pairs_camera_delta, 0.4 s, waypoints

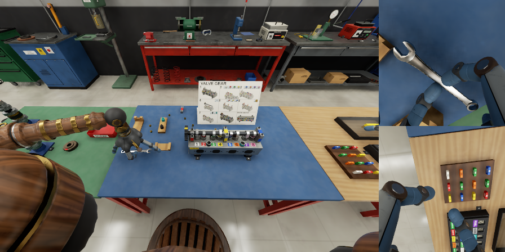R 864 107 483, 0 67 75, 79 -46 41, 39, tips 0 -29 179, 145 0 158, 0 29 178, -140 0 163. L -309 150 743, 0 67 75, 3 75 -67, 7, tips 0 13 162, 130 0 170, 0 -14 162, -130 0 170. Base. Head 10 48. Camera 690, 0 -67 -75

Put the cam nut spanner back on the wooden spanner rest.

R: position x=+0 y=+0 z=+0 rotation rx=-0.1 ry=+0.0 rz=+0.0 grip=-1 thumb thumb_x=+0 thumb_y=+0 thumb_z=+0 index index_x=+0 index_y=+0 index_z=+0 middle middle_x=+0 middle_y=+0 middle_z=+0 ring ring_x=-6 ring_y=+0 ring_z=-6 | L: position x=+52 y=-27 z=-21 rotation rx=+0.0 ry=+11.8 rz=+13.6 grip=-7 thumb thumb_x=+0 thumb_y=-2 thumb_z=-1 index index_x=+0 index_y=+0 index_z=+0 middle middle_x=+0 middle_y=+4 middle_z=-2 ring ring_x=+0 ring_y=+0 ring_z=+0 | base forward=+0 left=+0 turn_left=+0.0
